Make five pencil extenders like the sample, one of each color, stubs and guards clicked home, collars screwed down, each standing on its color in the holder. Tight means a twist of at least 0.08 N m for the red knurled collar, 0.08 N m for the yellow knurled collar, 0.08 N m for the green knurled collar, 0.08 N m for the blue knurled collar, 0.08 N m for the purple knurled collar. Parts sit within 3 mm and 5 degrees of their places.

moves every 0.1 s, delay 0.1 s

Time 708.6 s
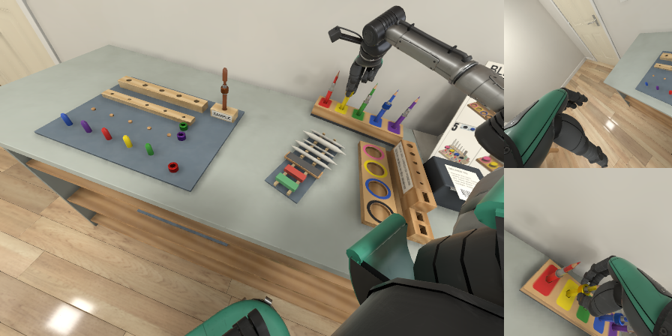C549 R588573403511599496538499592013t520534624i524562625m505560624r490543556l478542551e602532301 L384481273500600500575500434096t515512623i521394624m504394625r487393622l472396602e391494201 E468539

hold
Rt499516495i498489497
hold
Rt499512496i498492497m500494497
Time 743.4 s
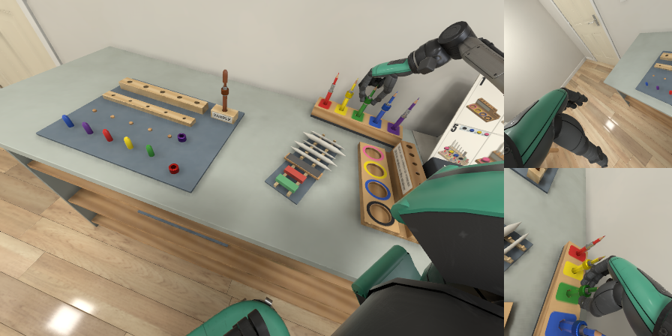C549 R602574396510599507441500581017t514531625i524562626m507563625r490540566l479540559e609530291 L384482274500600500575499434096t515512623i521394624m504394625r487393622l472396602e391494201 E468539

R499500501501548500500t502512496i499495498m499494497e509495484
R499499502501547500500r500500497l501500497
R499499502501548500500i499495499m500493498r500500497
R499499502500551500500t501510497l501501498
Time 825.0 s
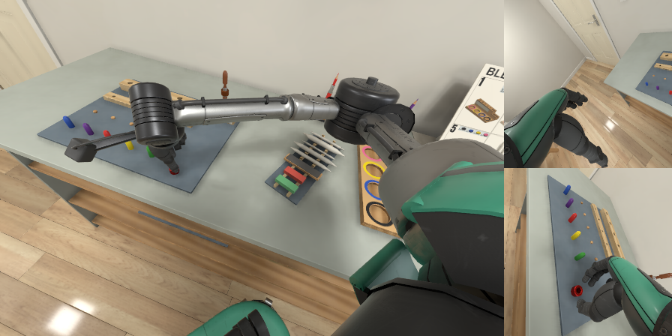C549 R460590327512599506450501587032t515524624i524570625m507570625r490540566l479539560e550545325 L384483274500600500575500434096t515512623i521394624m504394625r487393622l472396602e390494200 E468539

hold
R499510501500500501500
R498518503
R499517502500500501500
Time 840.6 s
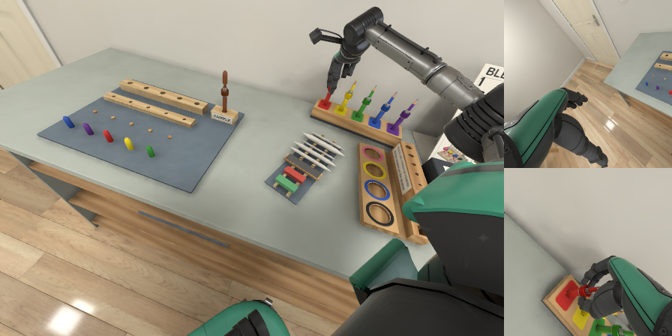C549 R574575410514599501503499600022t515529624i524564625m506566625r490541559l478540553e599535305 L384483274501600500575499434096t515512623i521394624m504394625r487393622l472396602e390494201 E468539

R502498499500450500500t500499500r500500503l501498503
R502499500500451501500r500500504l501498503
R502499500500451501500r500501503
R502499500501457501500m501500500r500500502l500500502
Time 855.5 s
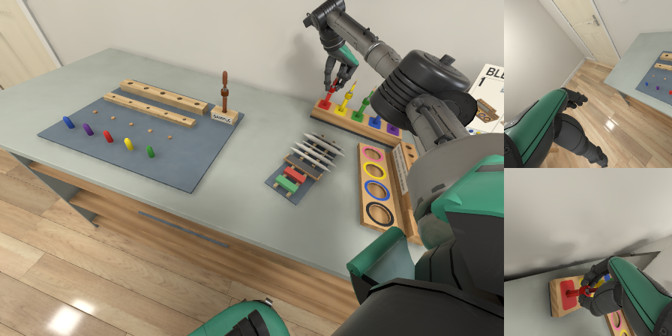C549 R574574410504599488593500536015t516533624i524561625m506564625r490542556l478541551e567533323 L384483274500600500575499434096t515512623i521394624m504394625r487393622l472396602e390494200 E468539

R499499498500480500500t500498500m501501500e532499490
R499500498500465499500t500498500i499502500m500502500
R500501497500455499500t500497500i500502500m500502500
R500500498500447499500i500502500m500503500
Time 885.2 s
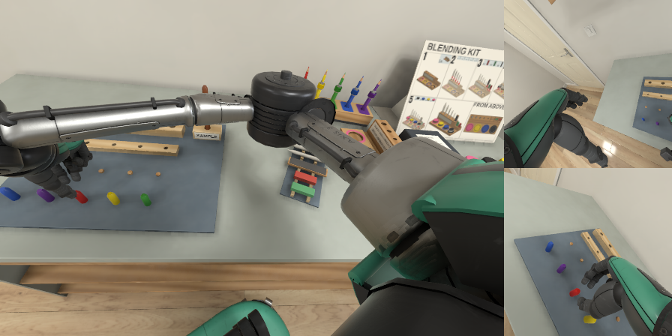C549 R420585304497600498450500586024t515528625i523566626m506566626r490540566l478539559e514543317 L384482274500600500575499434096t515512623i521394624m504394625r487393622l472396602e391494200 E468539

hold
hold
R500500501
hold
hold
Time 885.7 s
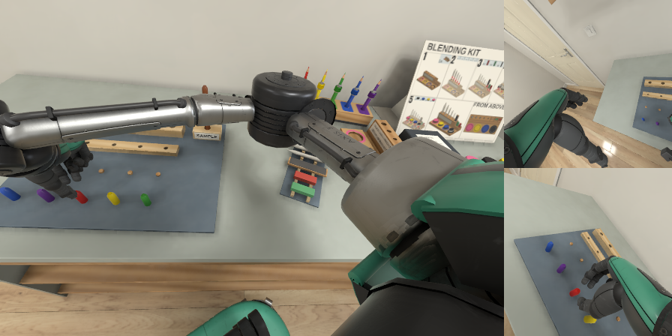C549 R420585304497600498450500586024t515528625i523566626m506566626r490540566l478539559e514544317 L384482274500600500575499434096t515512623i521394624m504394625r487393622l472396602e391494201 E468539

R500500500
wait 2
R498507499
R496515499499500501500
R497519500
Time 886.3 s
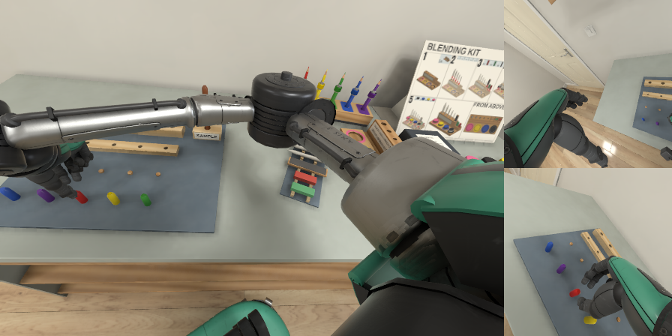C549 R420588304497600498450500586024t515528625i523566626m506566626r490540566l478539559e513545317 L384482274500600500575500434096t515512623i521394624m504394625r487393622l472396602e390494201 E468539

R499518500
R500514500
R500509500
hold
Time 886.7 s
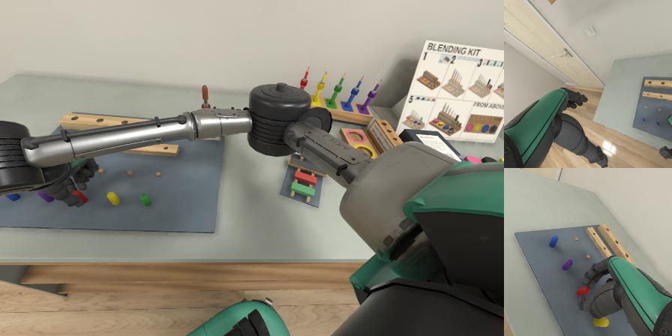C549 R419594304496600497450500586024t515528625i523566626m506566626r490540566l478539559e514548316 L384482274500600500575499434096t515512623i521394624m504394625r487393622l472396602e391494200 E468539

R500501499
hold
hold
Rt500503500i500496500m500496500
R500500501t500506500i500494500m500494500
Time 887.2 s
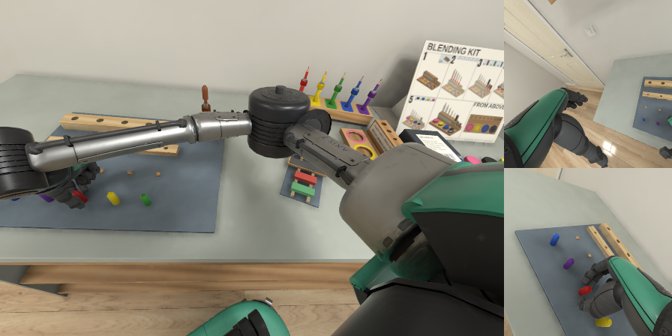C549 R419595304496600497450500586022t515528625i523565626m506565626r490540566l478539559e514549316 L384482274500600500575499434096t515512623i521394624m504394625r487393622l472396602e391494201 E468539

Ri500494500m500494500
Rt500505500i500493500m500494500
Rt500505500i500494500m500494500
Rt500505500i500493500m500494500
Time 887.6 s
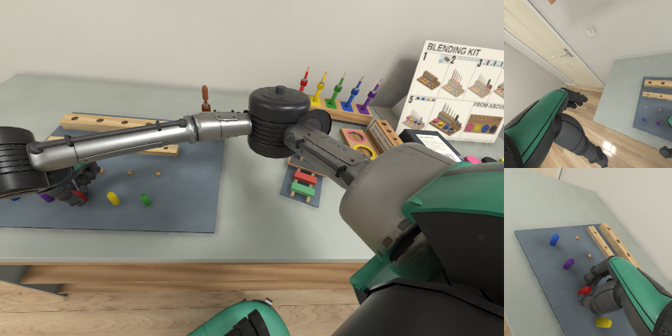C549 R419595304496600497450500586009t515534625i524557626m506558626r490540566l478539559e514549316 L384482274500600500575499434096t515512623i521394624m504394625r487393622l472396602e391494200 E468539

Rt500500499i500497499m500496499
Rt500505498i500496498m500497498
Rt501510497i499495498m500496497r500500497l501501498
Rt501513496i499495498
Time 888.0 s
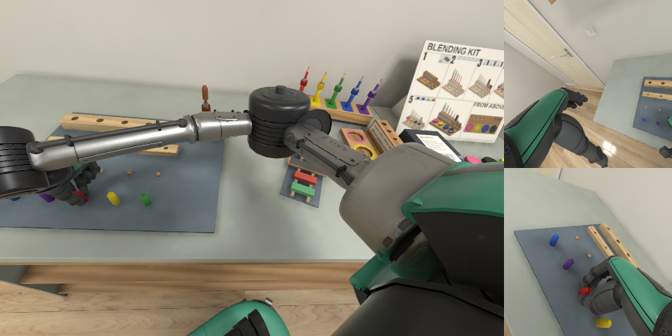C549 R419595304496600497450500586006t515534624i524555626m506556626r490540566l479539559e514549316 L384482274500600500575499434096t515512623i521394624m504394625r487393622l472396602e391494200 E468539

Rm499495498r500500497l501501497
Ri498494498r500500497l501500498
Rt501510497r500500497l500500498
R500499500m500494497r500500497l500500498
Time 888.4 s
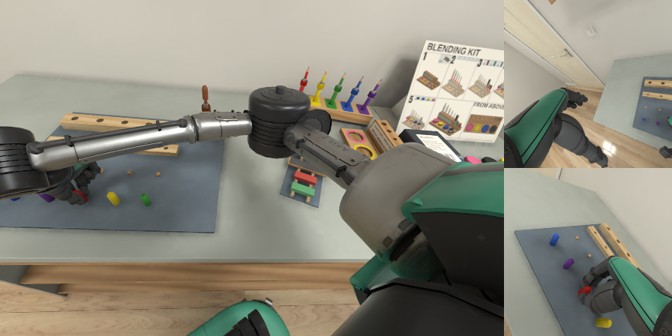C549 R419595304496600497450500586005t515536624i524556626m506556626r490540562l479540556e514549316 L384482274500600500575499434096t515512623i521394624m504394625r487393622l472396602e391494201 E468539

R500495500
R502489501r500501497l500501498
R507473505500503500500e504486505
R514459512500505500500e509479508
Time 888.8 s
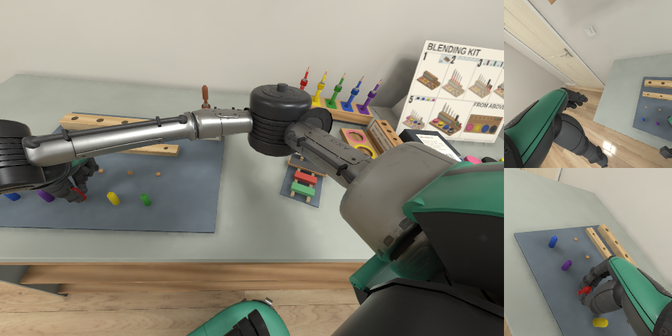C549 R420590305496600497451500587005t515536624i524555626m506555625r490541559l478541553e515546317 L384482274501600500575499434096t515512623i521394624m504394625r487393622l472396602e391494200 E468539

R523455520500506500500m500495498r500501498l500501498
R531461526500507500500
R536468530500507500500
R538473533500506499500r500501499l500500499
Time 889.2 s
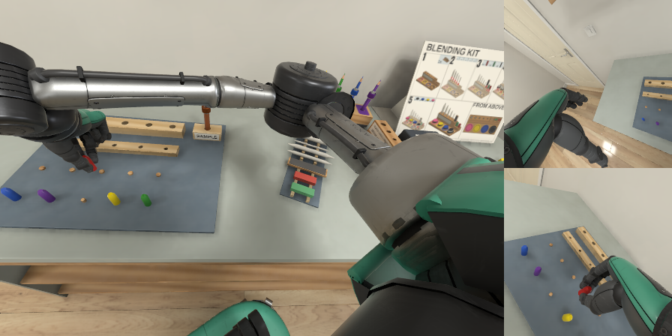C549 R432573315495600498459500591005t515536624i524555626m506556626r490542557l478542552e525540322 L384483274500600500575499434096t515512623i521394624m504394625r487393622l472396602e390494201 E468539

R540478534500506499500e539490511
R541480534500507500500e540490508
R542482535500507500500e541493506
R542484535499506499500e540495503
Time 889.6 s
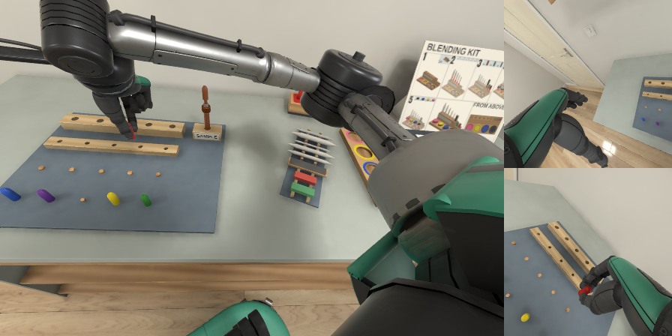C549 R449565329494600499468499595005t515536624i524555626m506556626r490542556l478542551e542536326 L384483274500600500575500434096t515512623i521394624m504394625r487393622l472396602e390494200 E468539

R542487536499506499500e540496501
R542487536500506499500e539495498
R543489535500507499500e538497496
R543490535500507500500e537497494
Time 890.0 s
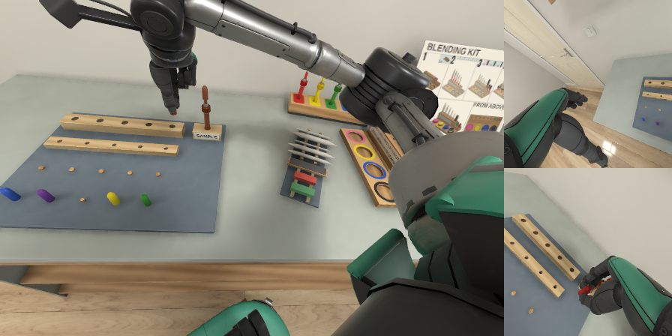C549 R467560344495600498477500597005t515536624i524555626m506556626r490542556l478542551e558535325 L384483274500600500575500434096t515512623i521394624m504394625r487393622l472396602e390494200 E468539

R543491536500506500500e535498493
R543491537500506500500e534498491
R543492537500507499500e531497490
R543493536501507499500
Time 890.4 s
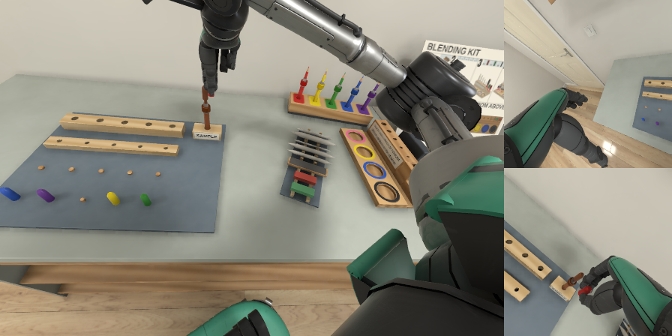C549 R485556360494600499486501599005t515536624i524555626m506556626r490542556l478542551e573534321 L384483274500600500575500434096t515512623i521394624m504394625r487393622l472396602e390494200 E468539

R544494535500507500500
R543494536500506500500
R543495536500506500500
R543496536501506500500t502510497r499501499
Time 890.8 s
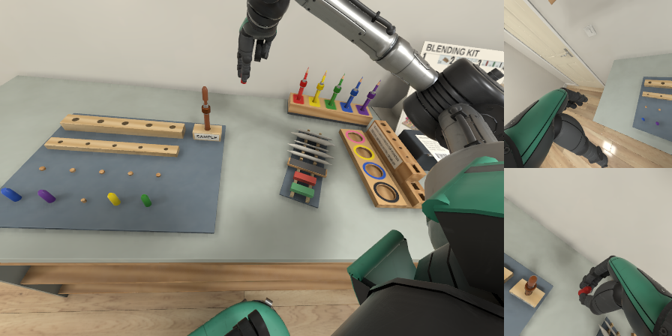C549 R503554375494600499495501600005t515536624i524555626m506556626r490542556l478542551e582533317 L384483274500600500575499434096t515512623i521394624m504394625r487393622l472396602e390494200 E468539

R544496536501507500500
R544496536500507500500
R543497536500507500500
R543498537501506500500e505497497
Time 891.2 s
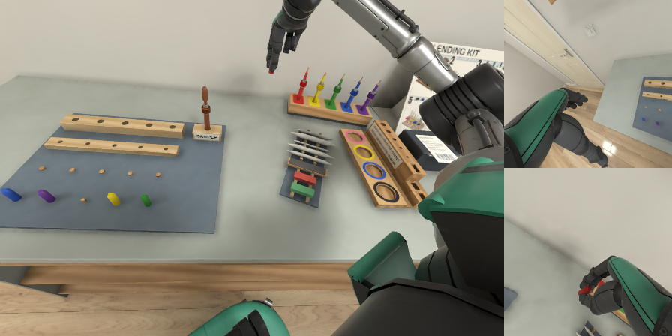C549 R522552391494600499505501600005t516536624i524556626m506556626r490543556l478542551e586533315 L384483274500600500575500434096t515512623i521394624m504394625r487393622l472396602e390494200 E468539

R543499537501506499500e503495498
R544498536501507500500
R543499536501507500500
R542500535501506500500
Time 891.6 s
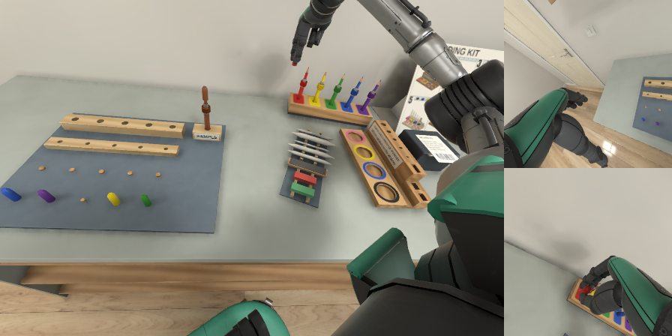C549 R540552406494600500514501599005t516536624i524556626m506556626r490543556l478542551e586532315 L384483274500600500575500434096t515512623i521394624m504394625r487393622l472396602e390494200 E468539

R534502529501506499500
R524503521501506499500
R512502511501504500500
hold
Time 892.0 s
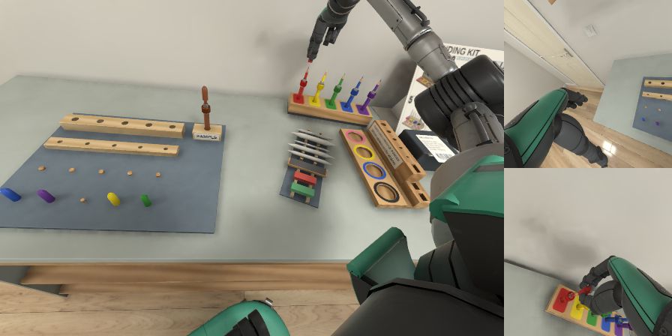C549 R551553415494600501522501598005t516536624i524556626m506556626r490543556l478542551e582532317 L384483274500600500575500434096t515512623i521394624m504394625r487393622l472396602e390494200 E468539

hold
R500500499
Rt502512496i499492497m499494497
R499504500503500500500t502515495i498491496m499493496
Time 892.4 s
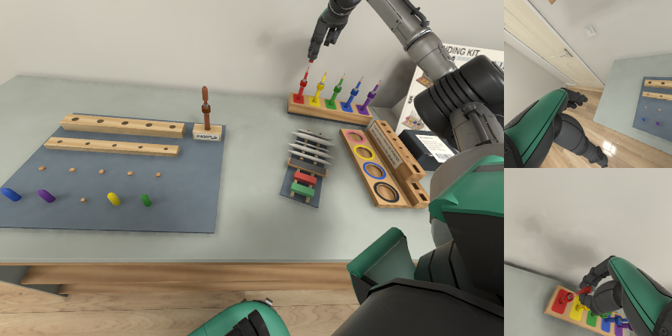C549 R552553415494600501522500598005t516536624i524555626m506556626r490543556l478542551e583532316 L384483274500600500575499434096t515512623i521394624m504394625r487393622l472396602e390494200 E468539

R498507500505500500500t502516495i498490496m499492496
R498510499m500493497
R499512499
R499514500
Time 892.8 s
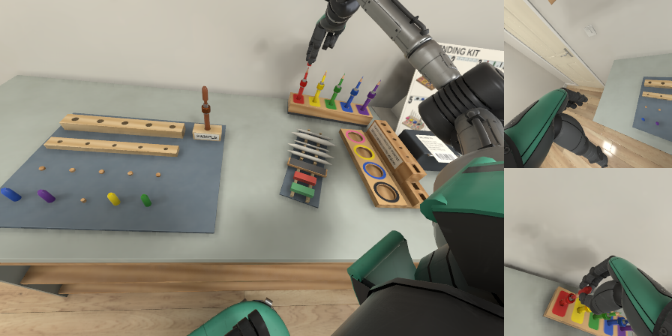C549 R551557416494600506522496597004t516536624i524555626m506555626r490543556l478542551e585534315 L384483274500600500575499434096t515512623i521394624m504394625r487393622l472396602e390494201 E468539

R500515500
R500513500
R500510500
R500507500
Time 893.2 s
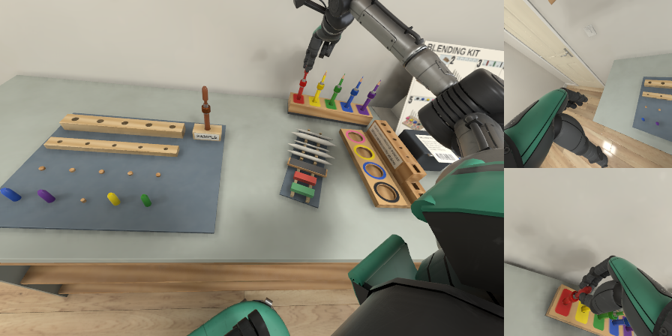C549 R551563416494600505522496597004t516536624i524555626m506555626r490543556l478542551e586535314 L384483274500600500575499434096t515512623i521394624m504394625r487393622l472396602e390494200 E468539

R500505500
R500505500
R500507500
hold
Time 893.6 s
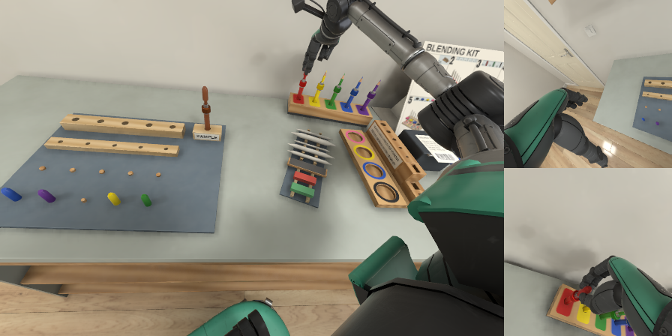C549 R551564416494600506522495597004t516536624i524555626m506555625r490543556l478542551e587536314 L384483274500600500575500434096t515512623i521394624m504394625r487393622l472396602e390494201 E468539

R501506500
hold
R500505500
Rt502512496i498493497m500495497
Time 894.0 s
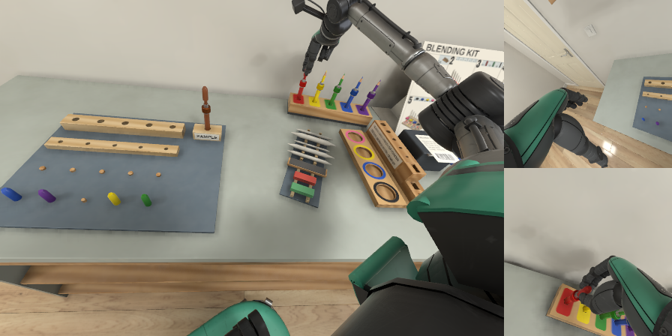C549 R551564416494600506522495597004t516536624i524555626m506555625r490543556l478542551e587536314 L384483274501600500575500434096t515512623i521394624m504394625r487393622l472396602e390494201 E468539

R500502500t501504499i499498499m500498499
R500500500t500499500i500501500m500501500
R500497501t500499500i500501500m500501500
R500494500t500498500i500502500m500502500
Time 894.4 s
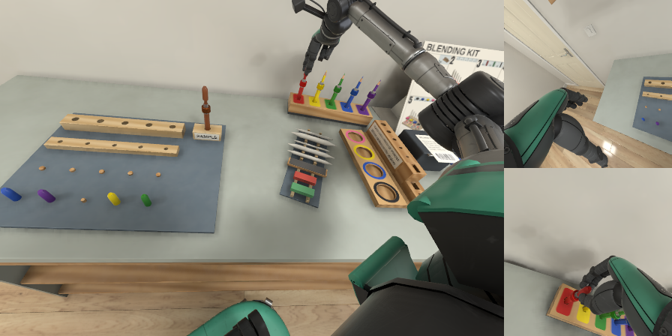C549 R551564416494600505522496597008t515534625i524557626m506557626r490543556l478542551e587535314 L384483274500600500575499434096t515512623i521394624m504394625r487393622l472396602e390494200 E468539

R500489500t500498500i500502500m500502500
R498484498t500495500i500507500m500507500r500499501l500499501
R489478489500498500500t500493500i500509500m500509500r500499502
R478476479500496500500t500495500i500507500m500507500r500498506l501498505e505492497
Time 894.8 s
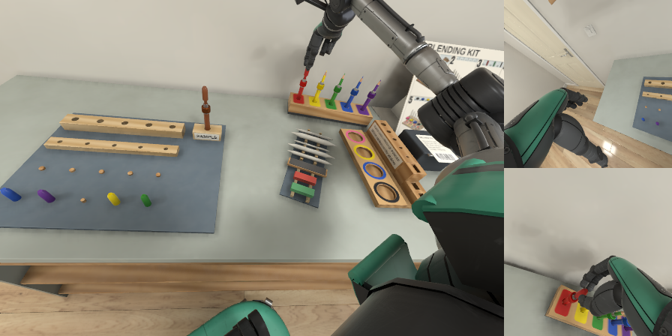C549 R549558414494600505521496598018t515530625i524563626m506563625r490542557l478541552e586534314 L384483274500600500575499434096t515512623i521394624m504394625r487393622l472396602e390494200 E468539

R469482470500494500500t500498500m500503500r500499504l501499504
R463492464500493500500r501497505l501498504
R460499461499493500500i499500500r501498504l501499503
R460502460499493500500
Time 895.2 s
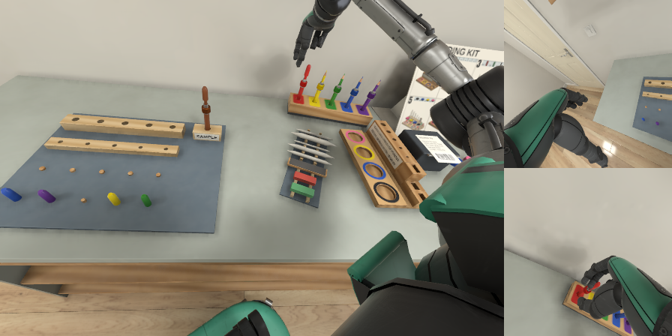C549 R534553400494600506512495599024t515528625i524566626m506566626r490539563l479539556e590533312 L384483274500600500575499434096t515512623i521394624m504394625r487393622l472396602e390494201 E468539

R460504461499493500500r500500502
R460504461498493500500l500500502
R460504461498493500500r499501501e496499503
R460506461499493499500e493499505
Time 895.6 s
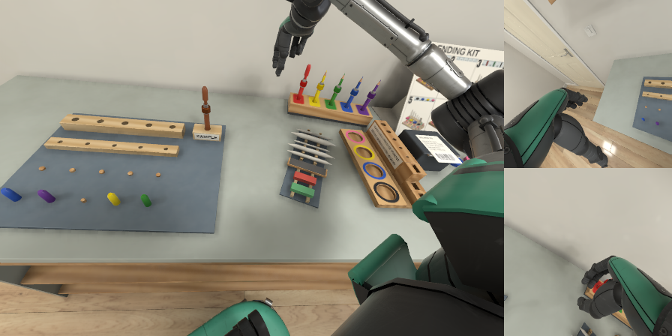C549 R518555383494600504502496600024t515528625i523566626m506566626r490539565l479538559e589533312 L384483274500600500575499434096t515512623i521394624m504394625r487393622l472396602e390494200 E468539

R460507461499493499500r500501501l500501501e492501506
R460507461499492500500
R461507461499493500500
R461507461499493500500
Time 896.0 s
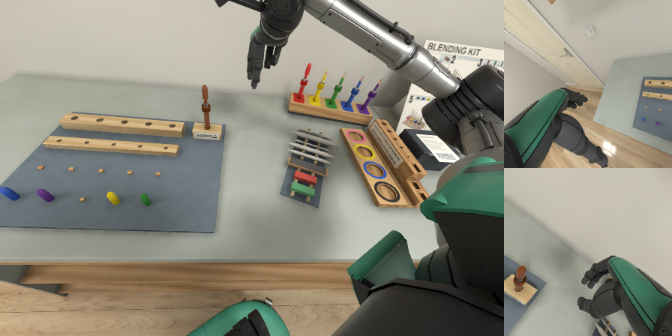C549 R501557367494600503492497600024t515528625i523566626m506566626r490540566l479539560e585534315 L384482274500600500575499434096t515512623i521394624m504394625r487393622l472396602e391494201 E468539

R460508461499493500500
R460509462499493500500
R461510462499493500500e474502511
R461510462499493500500e472501511
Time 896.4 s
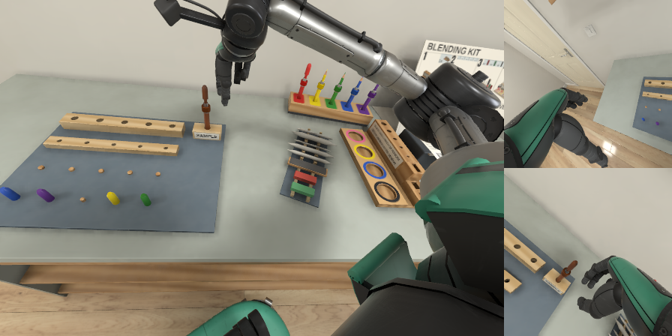C549 R484562351495600501482498598024t515528625i523566626m506566626r490540566l479539560e575536320 L384483274500600500575499434096t515512623i521394624m504394625r487393622l472396602e391494200 E468539

R461509461500493500500e468502511
R461511461499492499500e465505510
R461512462499492500500e463505508
R462513463499493500500
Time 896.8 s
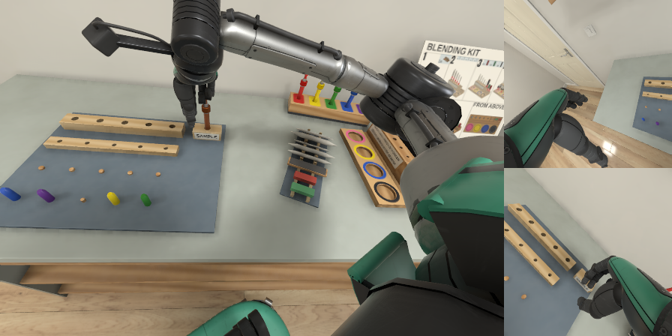C549 R468566334495600500471498596024t515528625i523566626m506566626r490540566l479539560e560537324 L384483274500600500575500434096t515512623i521394624m504394625r487393622l472396602e391494200 E468539

R462514462500493500500
R462514463500493500500
R462517463499493500500e459506499
R463518463499493500500e459506496
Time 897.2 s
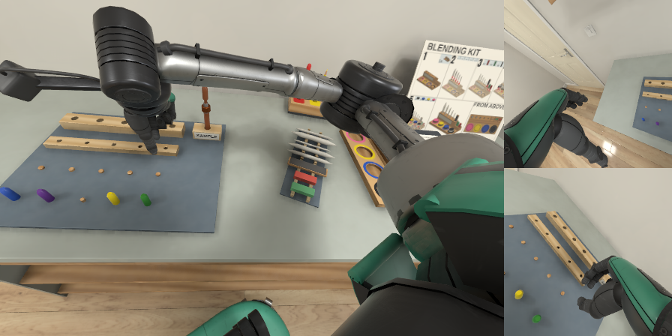C549 R452573319496600499462499592024t515528625i523566626m506566626r490540566l479539560e543540325 L384482274500600500575500434096t515512623i521394624m504394625r487393622l472396602e391494201 E468539

R464521464500493500500e461508494
R467524467500493500500e464511492
R475526475500493500500e476511493
R485523484500493500500
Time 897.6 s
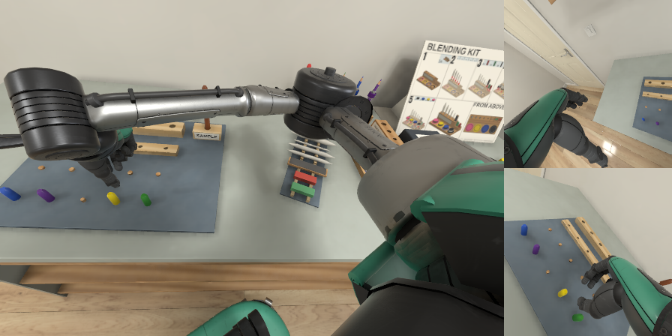C549 R438583305497600499453500588024t515528625i523566626m506566626r490540566l479539560e528544323 L384483274500600500575499434096t515512623i521394624m504394625r487393622l472396602e391494201 E468539

R494513493
hold
hold
hold
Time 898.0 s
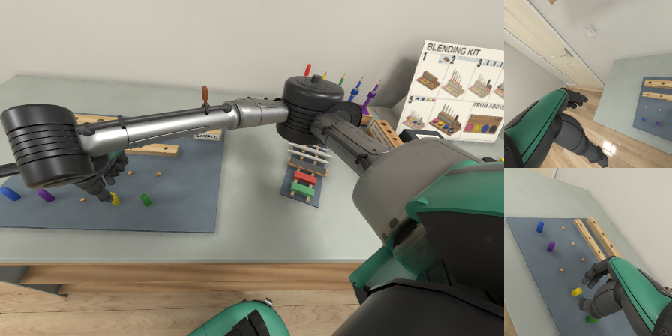C549 R436586303497600498449500586024t515528625i523566626m506566626r490540566l479539560e527546322 L384483274500600500575499434096t515512623i521394624m504394625r487393622l472396602e390494201 E468539

hold
R500500500
R499503501
R497510502499500501500
R497515502
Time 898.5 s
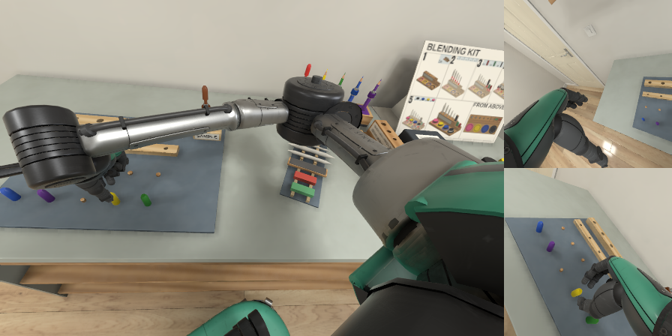C549 R435588304496600498449500586024t515528625i523566626m506566626r490540566l479539560e527547322 L384483274500600500575500434096t515512623i521394624m504394625r487393622l472396602e390494201 E468539

R499518501
R500515500
R500511500
R500506500
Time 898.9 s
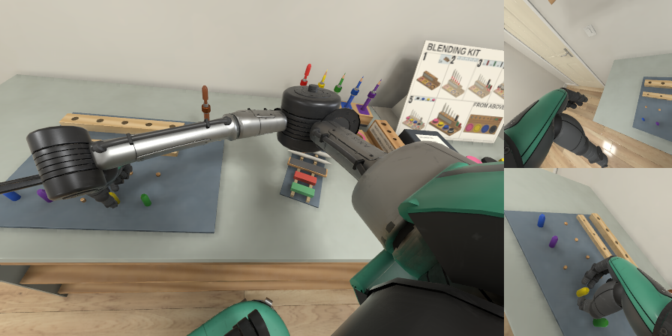C549 R435594304496600498449500586024t515528625i523566626m506566626r490540566l479539560e528550321 L384483274500600500575499434096t515512623i521394624m504394625r487393622l472396602e390494200 E468539

hold
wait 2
Rt500506500i500494500m500494500
hold
Ri500494500m500494500
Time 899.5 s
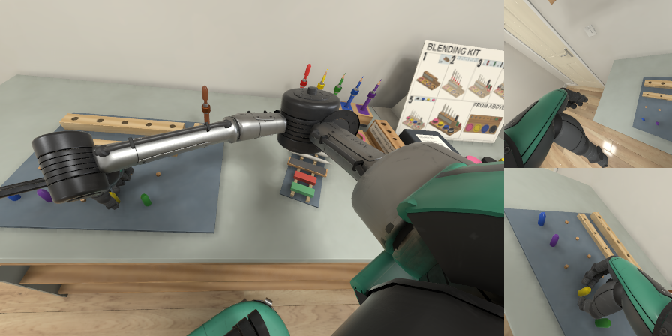C549 R435595304496600498449500586019t515530625i523563626m506563626r490540566l479539560e528550321 L384483274500600500575499434096t515512623i521394624m504394625r487393622l472396602e390494200 E468539

Rt500505500i500494500m500494500
Rt500505500i500494500m500494500
Rt499505500i500493500m500494500
Rt500503499i500497499m500498499
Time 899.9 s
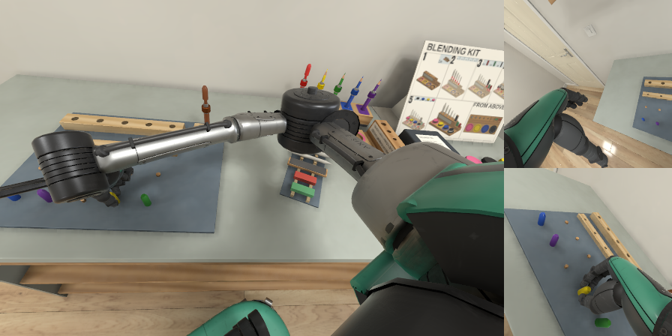C549 R435595304496600498450500586008t515535625i524557626m507557626r490540566l479539560e528550321 L384483274500600500575499434096t515512623i521394624m504394625r487393622l472396602e390494201 E468539

Rt500507497i499497498m500497498r500500499l500500499
Rt501512496i499496498m499496497r500500497l501500497
hold
Ri499494498m499495498r500500497
